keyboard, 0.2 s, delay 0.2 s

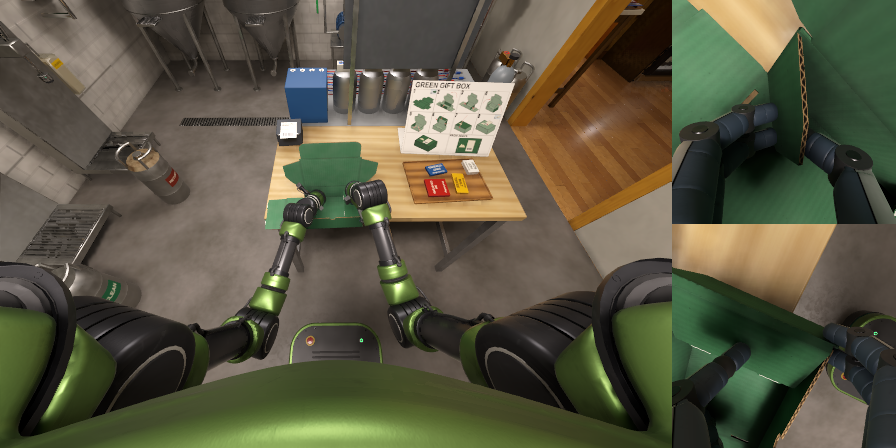R 82 708 470, 11 98 16, 52 8 -85, 63, tips 0 -38 145, 12 41 147, -12 43 147. L -92 758 546, -12 81 57, 75 -30 59, 0, tips 0 3 144, 12 -13 145, -12 -11 143. Base. Camera 782, 0 87 50, 100 0 0

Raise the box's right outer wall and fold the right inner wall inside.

R> x2
